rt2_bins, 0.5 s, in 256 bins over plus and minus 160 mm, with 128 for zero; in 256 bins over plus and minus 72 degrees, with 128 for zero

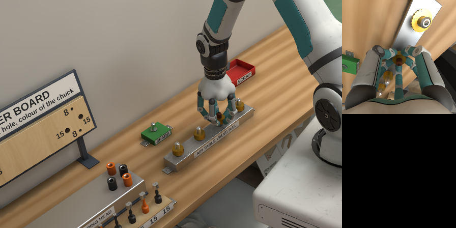R 522 -201 55, 0 0 -100, -78 62 0, 26, tips 0 -21 146, 20 -7 146, 13 17 147, -12 16 147, -19 -6 146. Camera -255 879 1065, 54 -60 -59, -80 -59 -12

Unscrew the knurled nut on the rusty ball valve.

0 128 128 128 128 128 121 210 128 116 134 144 124 137 138 142 137 116 141 137 114 122 136
